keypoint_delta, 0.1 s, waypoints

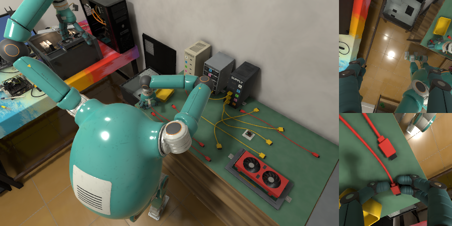R -161 923 777, -4 99 12, -97 -1 -24, 17, tips 0 -20 129, 12 12 129, -12 16 130. L -474 502 866, 0 100 0, 91 0 -40, 126, tips 0 75 145, 12 -74 147, -12 -74 147. Base. Camera 1722, -3 79 62, 100 4 0

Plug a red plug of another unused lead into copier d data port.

R501502500484501496516501504t500511495i500493497m500489495 L500500501 B500501500
